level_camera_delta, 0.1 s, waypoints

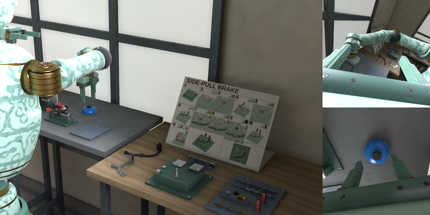R -337 734 1921, -1 100 1, 52 -1 85, 62. L -569 424 1868, 98 7 -20, -19 -12 -97, 110. Base. Camera 1647, 1 37 93, 100 -2 0

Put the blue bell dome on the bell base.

R501507501499494500500 L500500500 B500499500
